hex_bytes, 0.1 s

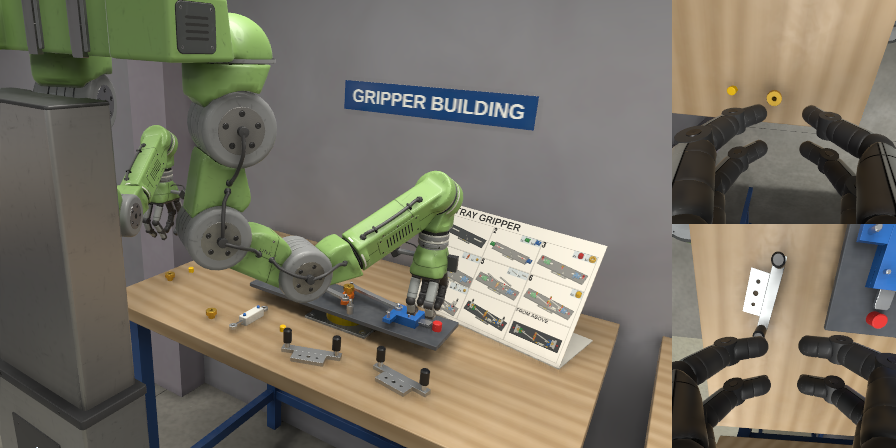R 207 522 1003, 0 100 0, 43 0 90, 22, tips 19 -19 131, 18 19 130, -18 19 130, -18 -20 130. L -460 525 1440, 0 100 0, -47 0 -88, 30, tips 19 23 146, 18 -23 146, -18 -23 146, -18 23 147. Base. Camera 1534, 1 32 95, 100 -4 0

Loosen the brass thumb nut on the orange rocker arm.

7EE801809803807800D268008008008008008008008008008008008008127FE7FB7FD7F9800C448008008008008008008008008008008008008027FA7FE
